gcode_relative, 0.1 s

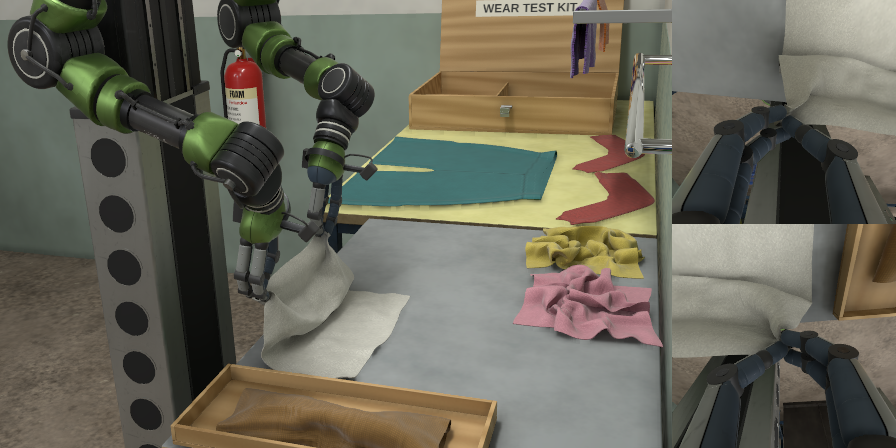R 138 -166 906, -16 0 -99, -1 -100 0, 0, tips 0 -5 141, 12 6 144, -12 6 144. L 153 68 922, -15 0 -99, 0 -100 0, 0, tips 0 6 145, 12 -6 147, -12 3 145. Base. Camera 628 -1185 1405, -32 89 -34, 95 32 -5

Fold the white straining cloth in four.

T1 G91 G1 X6.6 Y-0.2 Z-4.5 A0.0 B1.9 C0.0 S0.0
T2 G91 G1 X8.1 Y0.1 Z-5.2 A0.0 B1.9 C0.0 S0.0
